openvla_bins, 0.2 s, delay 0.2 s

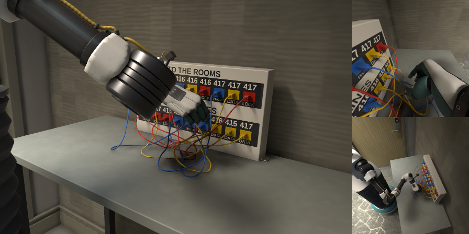R 73 6 858, 43 65 62, 72 16 -67, 15, tips 15 26 124, 15 68 125, 7 43 74, -10 40 66, -21 39 59. Base. Camera 1219, 3 -97 -26

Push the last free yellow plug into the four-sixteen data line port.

144 92 129 126 136 120 39 128 128 128 128 128 128 128 128 128 128 128 128 128 128 128 128 128 128
